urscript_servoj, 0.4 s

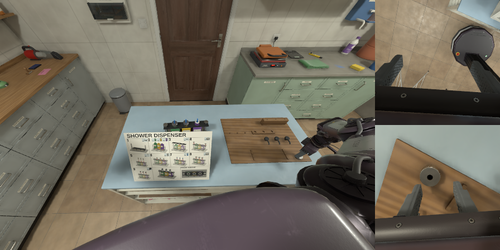R joints 56 75 -125 34 -31 43 -121, 235 -767 56, 0 1 -100, -30 95 1, 50. L joints 16 137 -17 111 -76 43 103, 326 481 458, 0 0 -100, 0 -100 0, 110. Torso joints 909. Base. Head -17 52. Camera 126 -25 753, 59 -18 -79, -30 -95 0
servoj([0.9826, 1.3102, -2.1730, 0.5988, -0.5436, 0.7471, -2.1049]) # right
rq_move(140) # right
servoj([0.2860, 2.3836, -0.2919, 1.9440, -1.3236, 0.7462, 1.7969]) # left
rq_move(0) # left
set_torso([0.909])
set_base([0.000, 0.000, 0.0000])
set_head([-0.3040, 0.9060])

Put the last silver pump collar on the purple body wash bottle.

servoj([0.8613, 1.2510, -2.1700, 0.4694, -0.4329, 0.8414, -2.0611]) # right
servoj([0.2848, 2.3829, -0.2922, 1.9435, -1.3230, 0.7453, 1.7968]) # left
set_base([0.000, 0.000, -0.0004])
set_head([-0.3013, 0.9058])
